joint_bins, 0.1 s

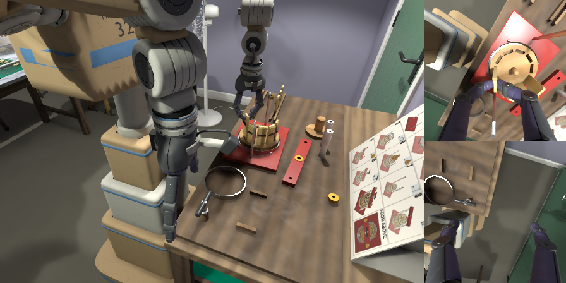R joints 115 47 -120 111 -73 11 -129, 364 -335 1051, 0 1 -100, 18 -98 -1, 126, tips 0 -75 146, 0 74 147. L joints 93 8 -110 92 -70 2 29, 367 108 959, -1 -1 -100, 83 56 -1, 2, tips 0 9 146, 0 -10 147. Torso joints 618. Base. Camera 516 -590 1394, -29 74 -61, 93 36 0

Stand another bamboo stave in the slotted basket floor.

128 128 128 128 128 128 128 255 128 128 128 128 128 128 128 127 128 123 127 132 126 0 128 128 128 128 128 128 128 128 128 128
